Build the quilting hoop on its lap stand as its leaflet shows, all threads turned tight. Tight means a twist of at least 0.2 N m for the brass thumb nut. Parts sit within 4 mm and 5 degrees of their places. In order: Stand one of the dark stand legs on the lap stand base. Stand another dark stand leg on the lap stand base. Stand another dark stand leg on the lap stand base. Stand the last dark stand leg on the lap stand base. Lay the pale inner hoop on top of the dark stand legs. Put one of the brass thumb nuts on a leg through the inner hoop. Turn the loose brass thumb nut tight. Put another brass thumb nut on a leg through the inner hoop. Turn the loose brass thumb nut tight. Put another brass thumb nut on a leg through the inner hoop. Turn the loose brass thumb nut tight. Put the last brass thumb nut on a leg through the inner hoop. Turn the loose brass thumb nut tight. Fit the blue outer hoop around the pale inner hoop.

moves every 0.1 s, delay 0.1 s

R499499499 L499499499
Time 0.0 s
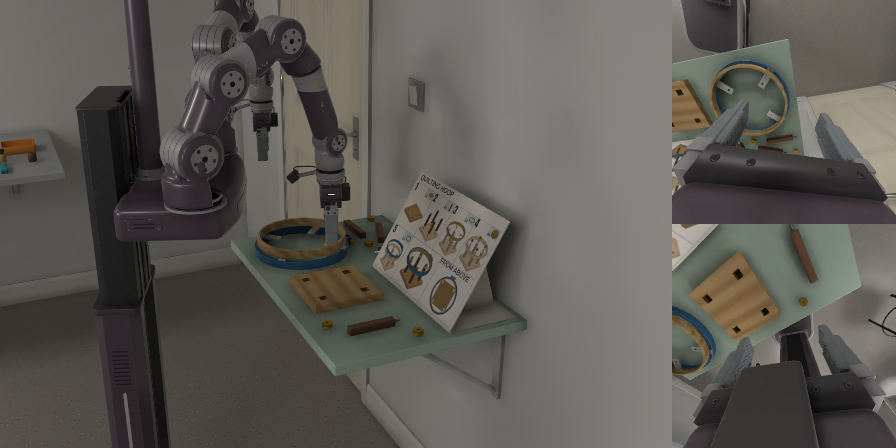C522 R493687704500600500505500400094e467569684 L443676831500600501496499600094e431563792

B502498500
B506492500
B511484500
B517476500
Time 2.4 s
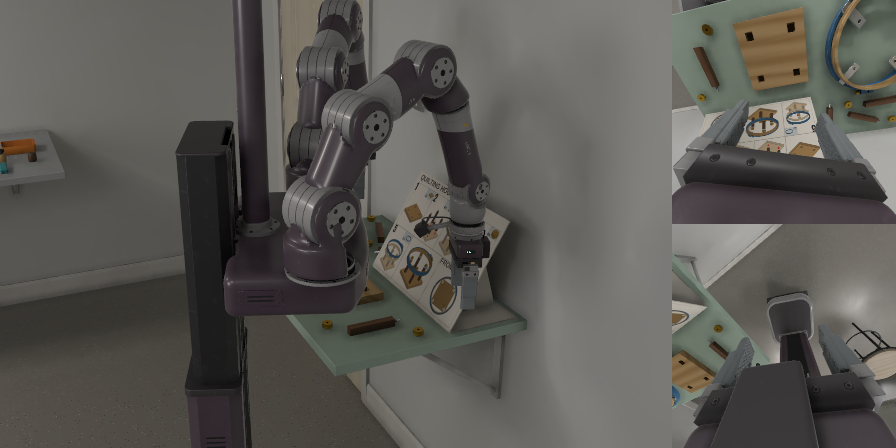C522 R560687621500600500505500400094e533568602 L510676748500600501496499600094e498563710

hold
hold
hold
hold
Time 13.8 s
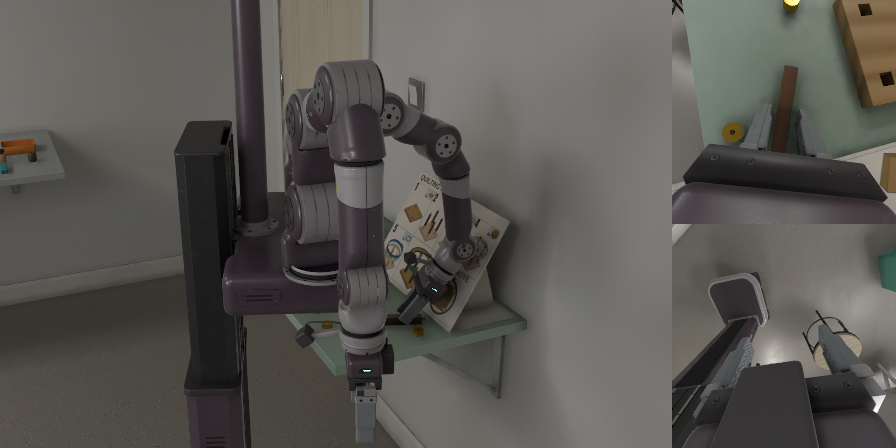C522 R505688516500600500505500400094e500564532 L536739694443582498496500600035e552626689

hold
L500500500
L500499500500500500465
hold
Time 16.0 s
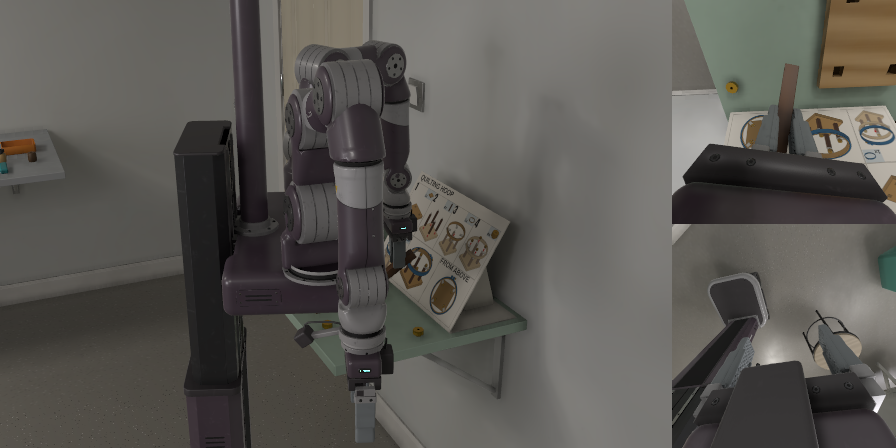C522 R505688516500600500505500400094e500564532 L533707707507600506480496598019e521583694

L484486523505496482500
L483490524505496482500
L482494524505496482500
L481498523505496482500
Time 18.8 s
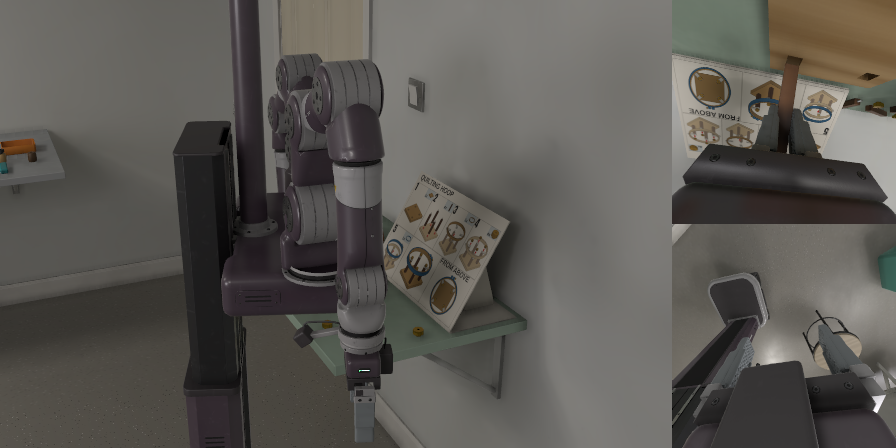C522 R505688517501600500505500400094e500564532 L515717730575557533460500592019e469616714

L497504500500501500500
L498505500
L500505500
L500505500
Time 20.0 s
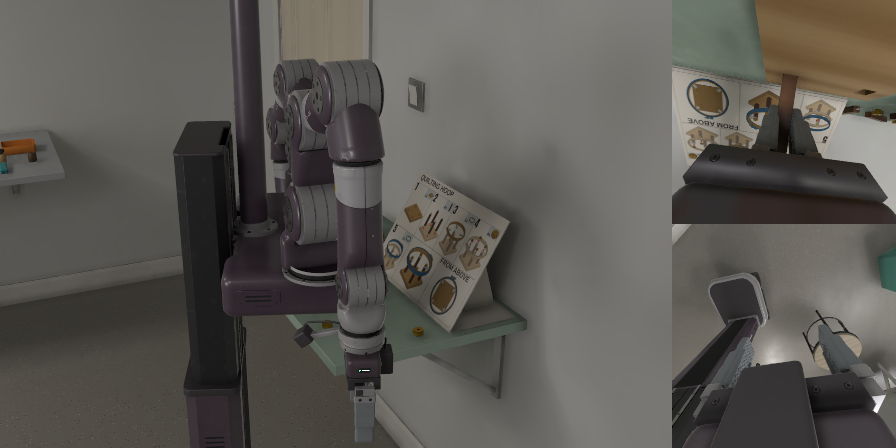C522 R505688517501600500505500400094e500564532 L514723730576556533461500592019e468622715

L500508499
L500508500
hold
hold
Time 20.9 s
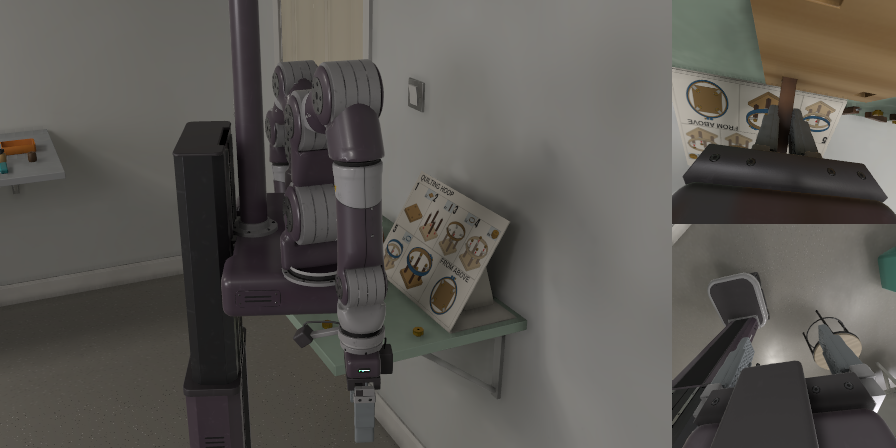C522 R505688516501600500505500400094e500564532 L514724731576555533461500592019e467624715

hold
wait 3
L500500500500500500516
hold
hold
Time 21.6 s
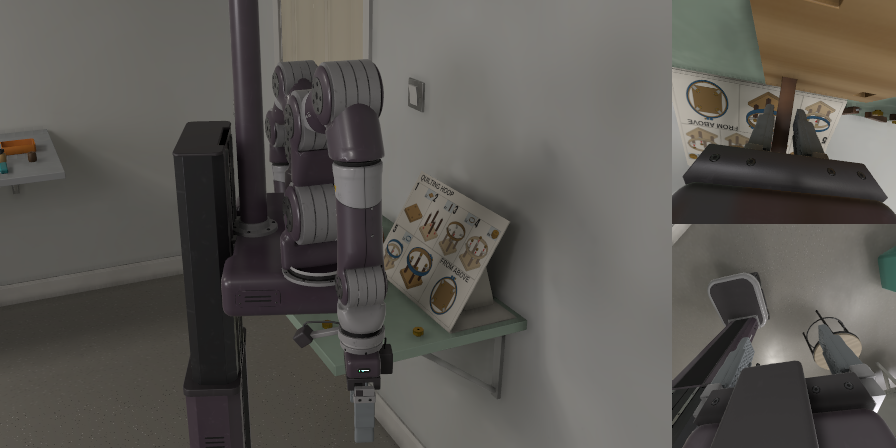C522 R505688516501600500505500400094e500564532 L514724731576555533461500592035e467624715

L501499500
hold
hold
hold
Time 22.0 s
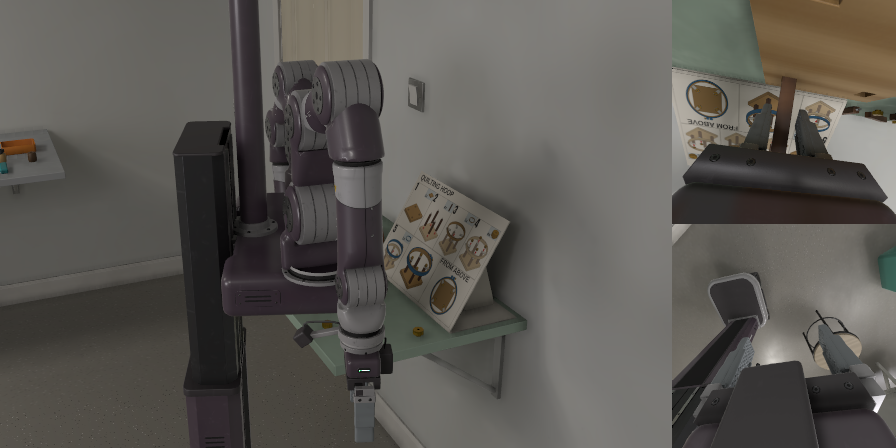C522 R505688517501600500505500400094e500564532 L514724731576555533461500592035e467624715

L499499499
L493497496499500501500
L484492492499500502500
L473483487
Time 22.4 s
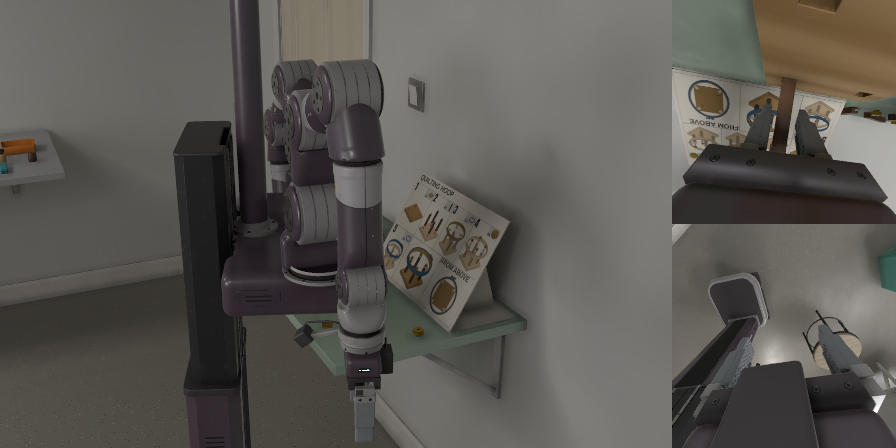C522 R505688517501600500505500400094e500564532 L512723730576556533461500592035e466623715

L466477484
L469478486
L477484490
L489491495
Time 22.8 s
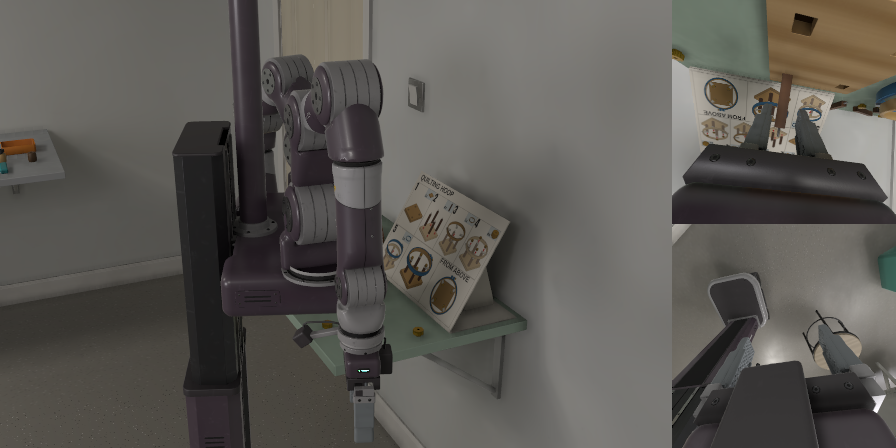C522 R505688516501600500505500400094e500564532 L498714723575557533460500592035e451613707

hold
hold
hold
L500500500
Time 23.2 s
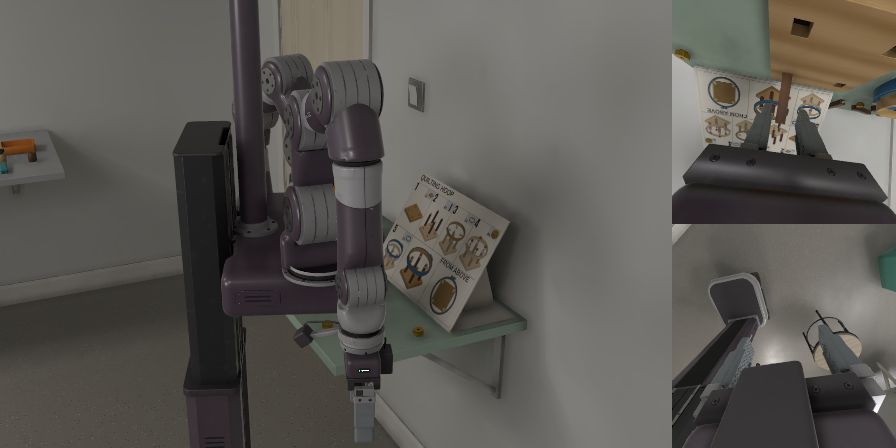C522 R505688517501600500505500400094e500564532 L497713723575557532461500592035e450612707

B499502500
B496507499
B493512497
B490517496
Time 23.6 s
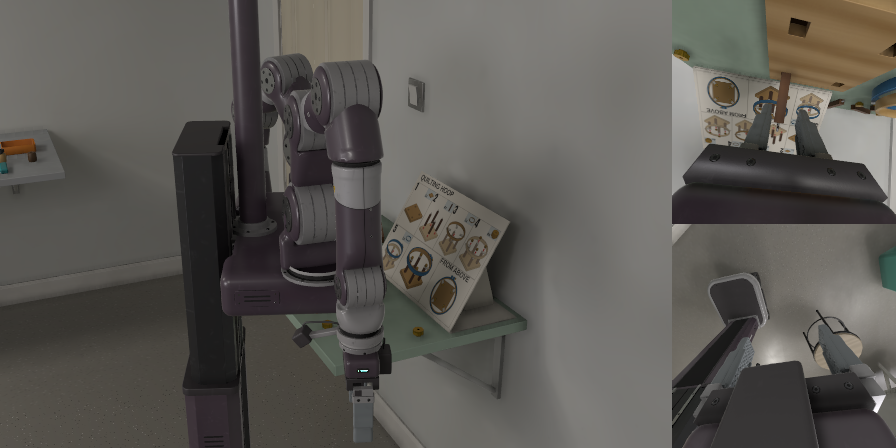C522 R504689517500600500505500400094e500564533 L496713724575557532461500592035e450613708

B487521496
B484526495
B481531494
B479536493
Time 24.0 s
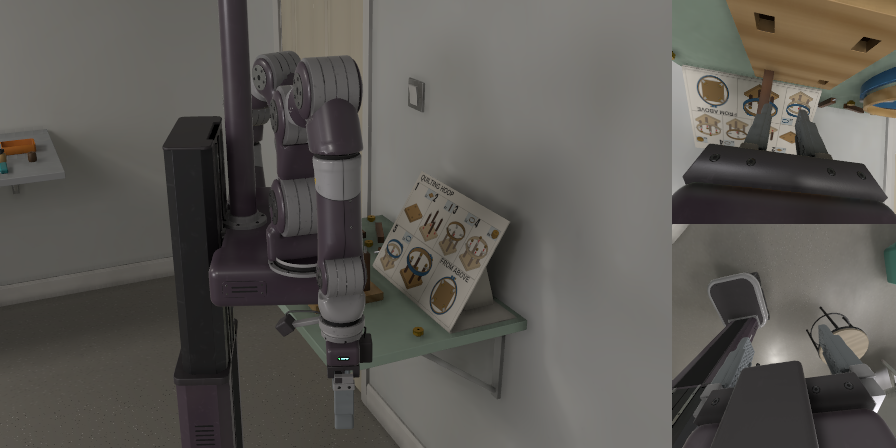C522 R496688527501600500503500400094e493564541 L492713733576557531462500593035e445613716

B477540492
B474543491
B472547490
B470551489
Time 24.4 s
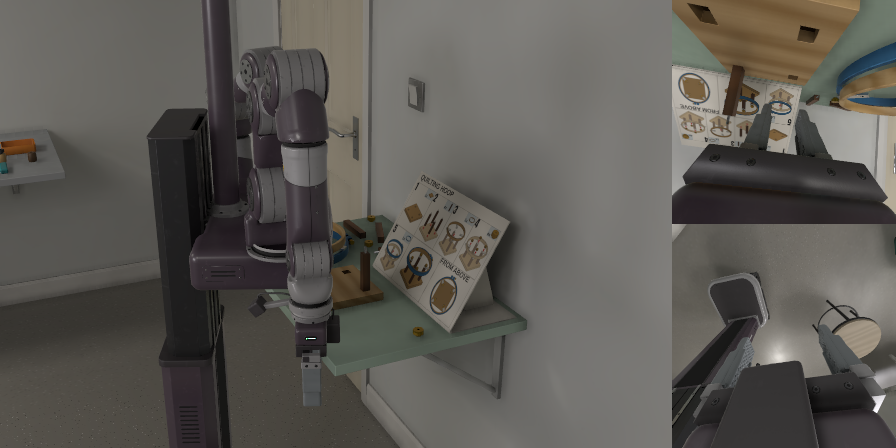C522 R483688543501600500501500400094e481564556 L484713749577557529464500593035e438613733

B468554489
B466557489
B465559488
B464561487
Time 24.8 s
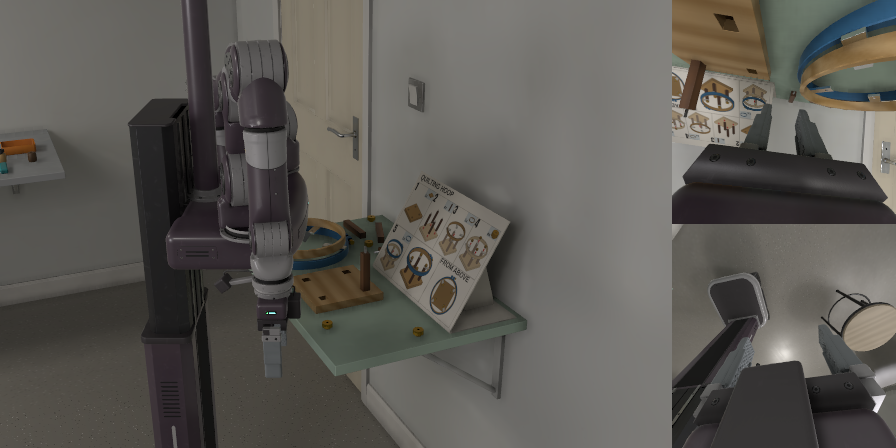C522 R467688565501600500498500400094e465564577 L474713771578557527467500595035e427613755

B463563487
B462565487
B462566487
B461567486
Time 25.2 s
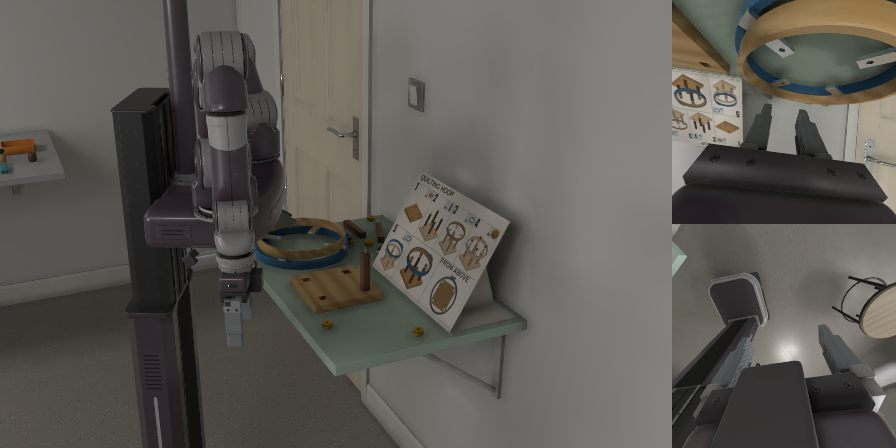C522 R448688591501600500494500400094e447564603 L463713797579557524471500596035e416613782

B461567486
B461567486
B461566487
B461566487
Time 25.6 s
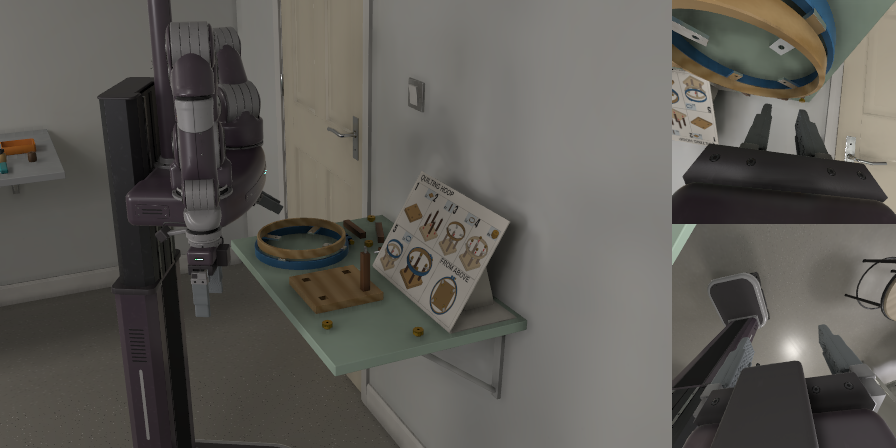C522 R430688619501600500490500401094e430564632 L453714825579557521475500597035e406613812

B462564487
B464563487
B465561488
B465559488
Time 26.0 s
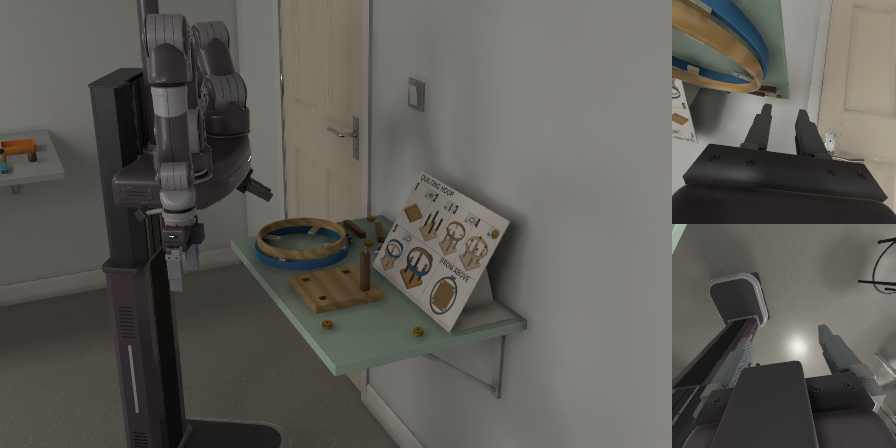C522 R413688647501600500486500401094e413564659 L444714852580557518478500598035e396613841

B467556488
B469553489
B471549490
B473546491
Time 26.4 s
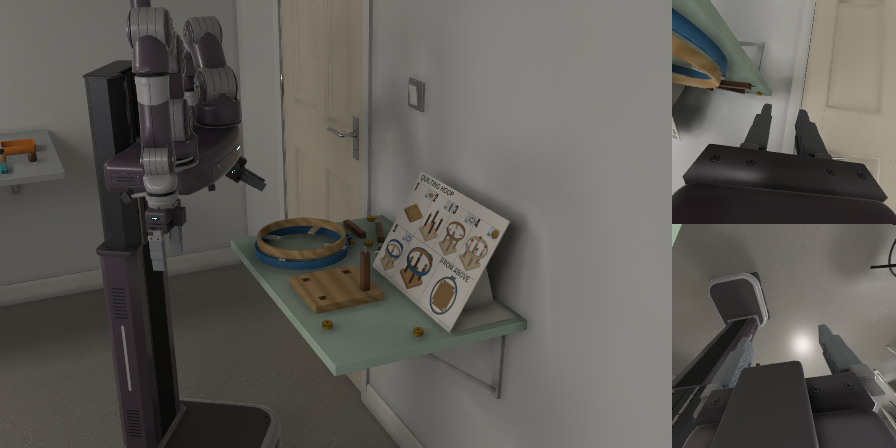C522 R400688672501600500483500401094e400564685 L437714875581557515482500598035e389613866

B475542491
B477538492
B479534493
B482530494
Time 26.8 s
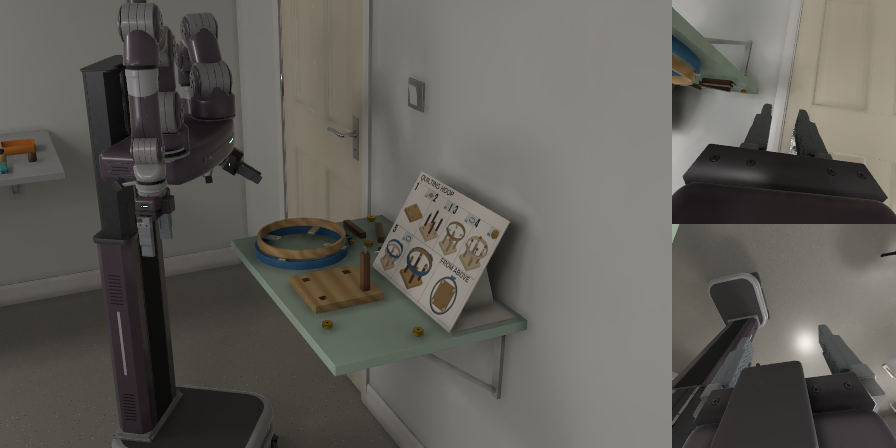C522 R390688690501600500481500402094e391564704 L433714892581557513484500599035e384613886

B485525495
B488520496
B491515497
B494510498
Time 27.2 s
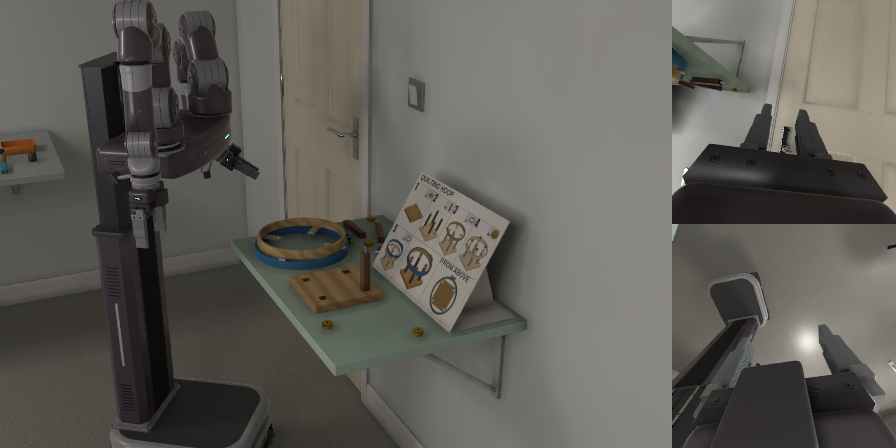C522 R385688701501600499479500402094e385564716 L430714903581557512486500599035e381613898

B497505499
hold
hold
hold
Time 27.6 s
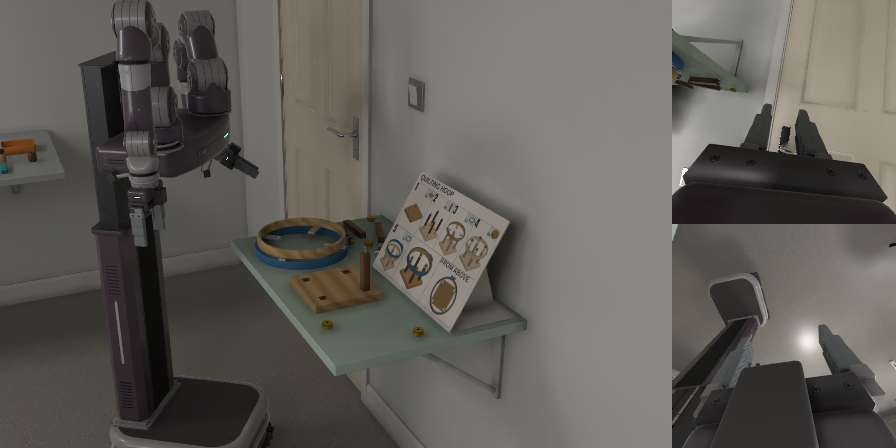C522 R384688703501600500479500402094e384564719 L430714904581557512486500599035e381613901

hold
hold
hold
R501505500e500505500 L501505500e500505500
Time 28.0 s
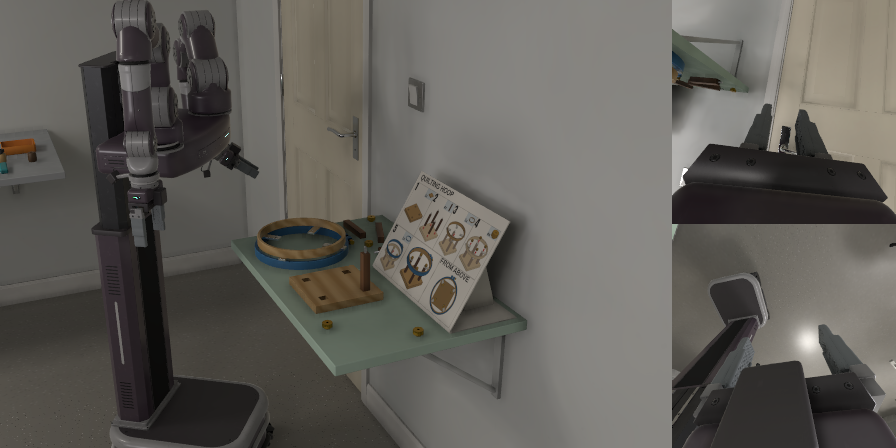C522 R384688703501600500479500402094e384564719 L430714904581557512486500599035e381613901

R501513499e500514500 L501513499e500514500
R501522500e500521499 L501521499e500522500
R501526500e500526497 L500526500e500526500
R501528500e500527497 L500528500e500528501
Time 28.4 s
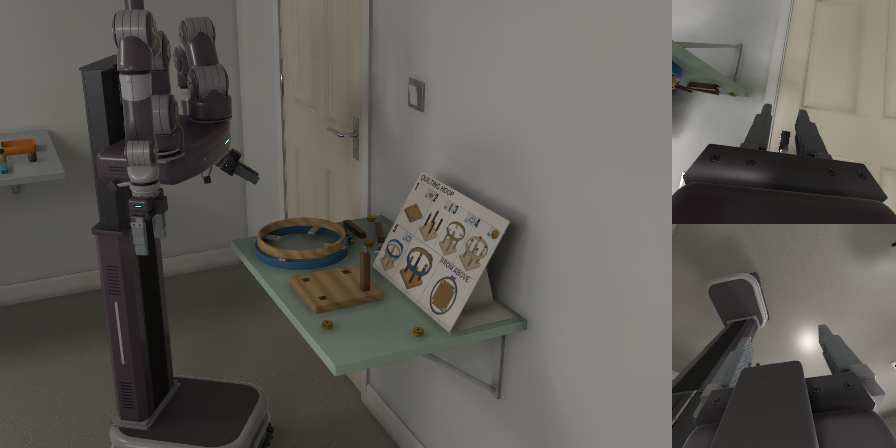C522 R384697703501600500479500402094e384572718 L430722904581557512486500599035e381621901

R500525500e500525499 L501525500e500526501
R500522500e500523500 L501522500e500522500
R501519500e500520502 L501519500e500519499
R501514499e500515505 L500514500e500514499
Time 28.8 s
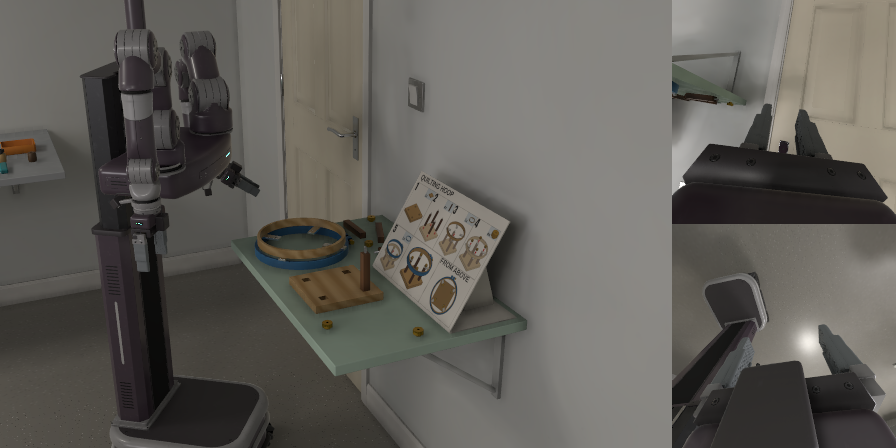C522 R384705703501600500479500402094e384579717 L430731904581557512486500599035e381629901

hold
hold
hold
hold
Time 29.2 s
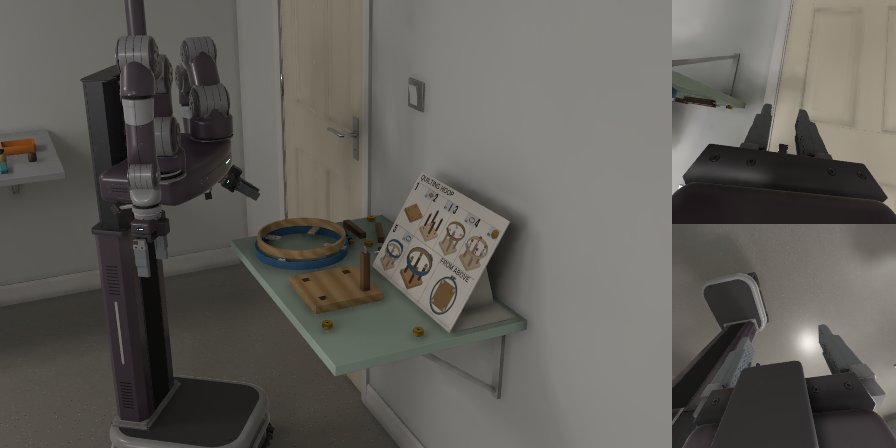C522 R384708703501600500479500402094e384583719 L430733904581557512486500599035e381632901

hold
L504493501499499503500
L508484502498498507500
R501500500 L517475504498497512500
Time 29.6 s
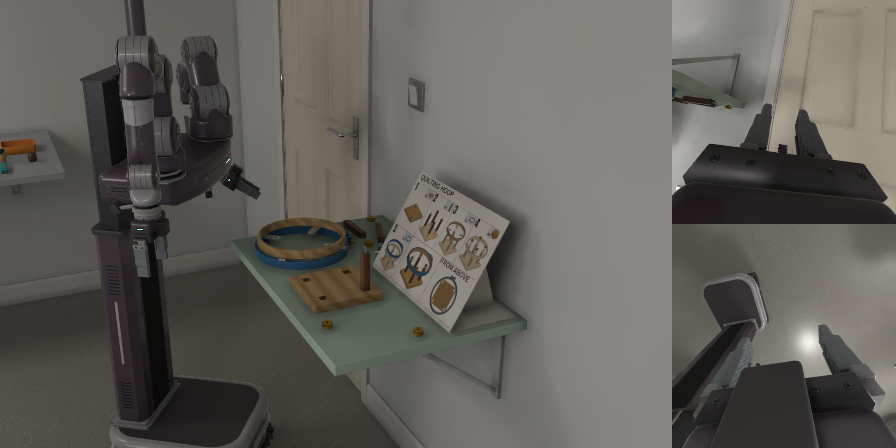C522 R384708703501600500479500402094e384583719 L431730905578561512484501599035e384627901

L526471505497496515500
L533471504497494516500
L537474502497492515500
L540478498496490514500
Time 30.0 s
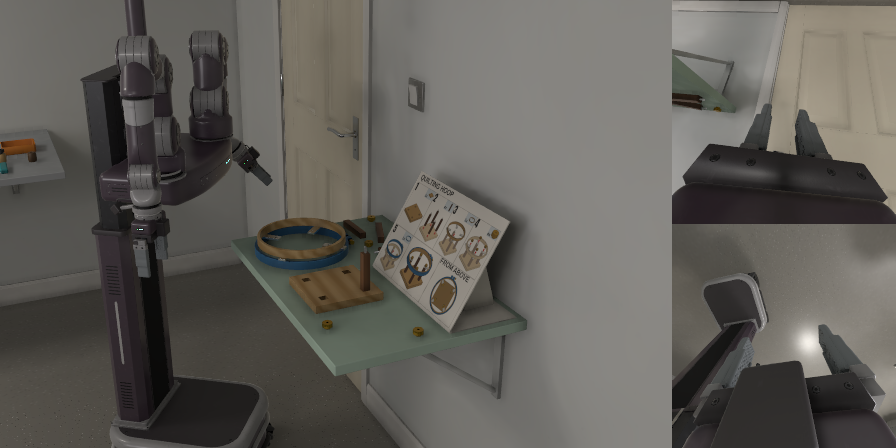C522 R384708703501600500479500402094e384583719 L442720906564576515477500597035e401610896

L541482495496488513500
L540485491495487512500
L539488488494486511500
Re500500501 L537491485494486509500e531487476
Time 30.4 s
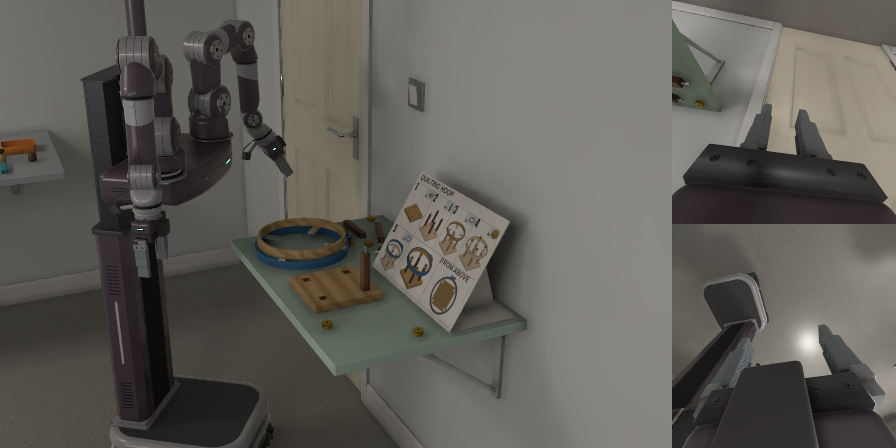C522 R384708703501600500479500402094e384583719 L458713903545587519460501592035e422597882

L535494483493485508500
L531497481492485507500
L529499480492484506500
L526500478491484505500
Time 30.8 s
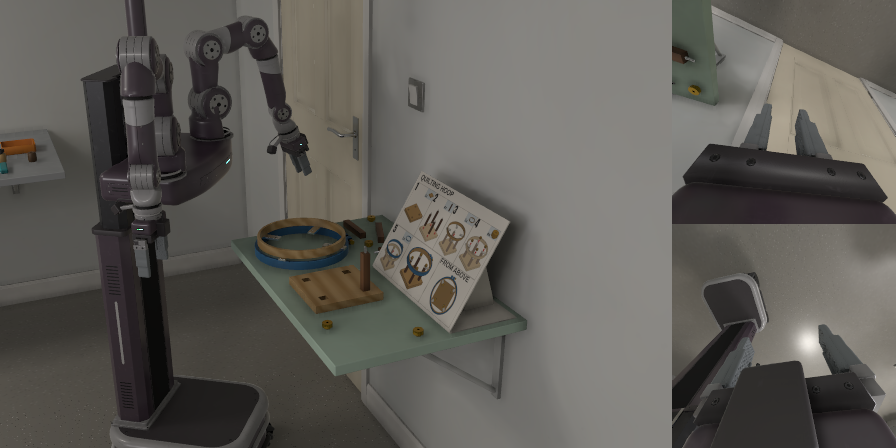C522 R384708703500600500479500402094e384583719 L472711896530594518441504580035e433593872

L523501477490484504500
L521503476490485504500
L521504477490485504500
L519505478489485504500
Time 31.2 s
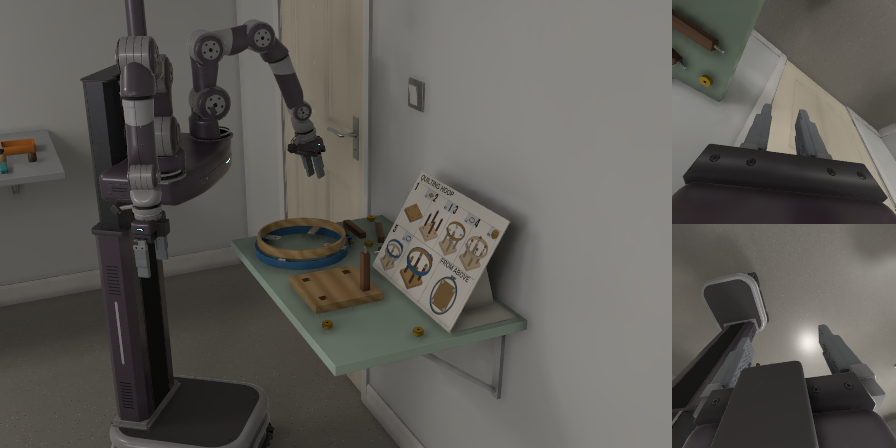C522 R384708703501600500479500402094e384583719 L481711886520597510423509564035e438595867

L517505479489484503500
L516505479488484502500
L515505480488485502500
L514505481488485502500
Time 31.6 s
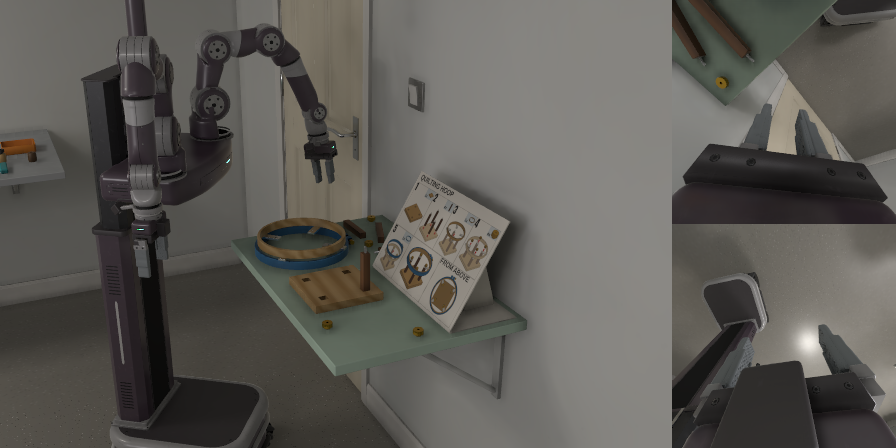C522 R384708703501600500479500402094e384583719 L489714876514599497409514540035e447599866

L513506481488485502500
L513507481488486502500
L513507481487486502500
L512507482487485501500
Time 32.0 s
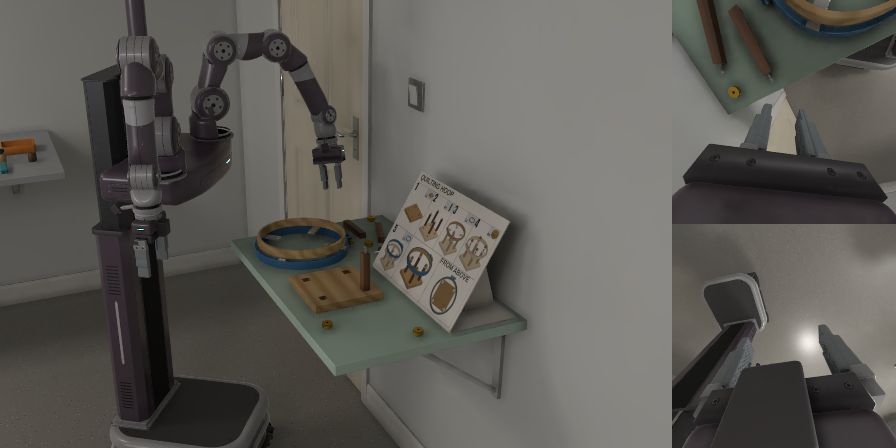C522 R384708703500600500479500402094e384583719 L494716868512598484403515521035e450602866

L511507482487485501500
L511507482487486502500
L511507483486486502500
L510508484486486501500
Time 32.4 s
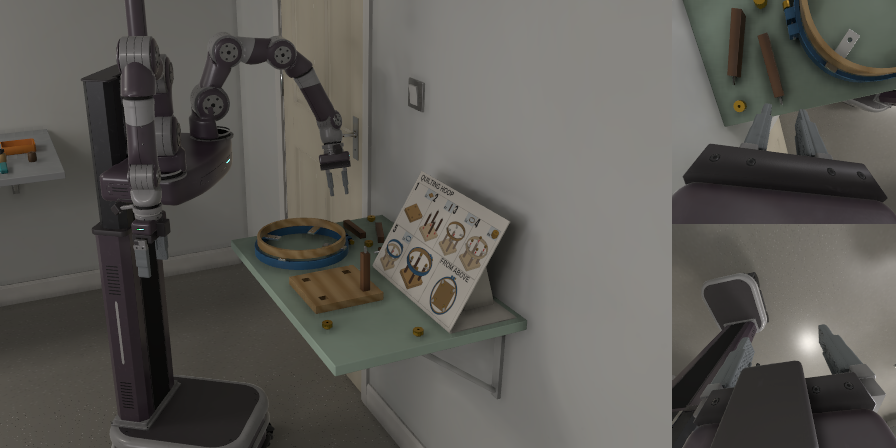C522 R384708703500600500479500402094e384583719 L500719858514593466401513495035e455609867

L510508484486486501500
L510508484486486501500
L509509484486487501500
L509510484487487501500
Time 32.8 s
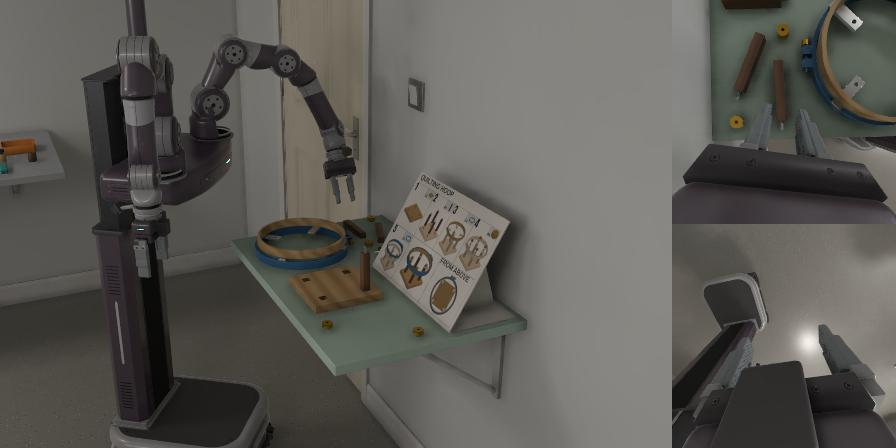C522 R384708703500600500479500402094e384583719 L505722851519586453403509476035e457614868

L509510485487487501500
L507510489489490501500
L504509493492493501500
L501505497
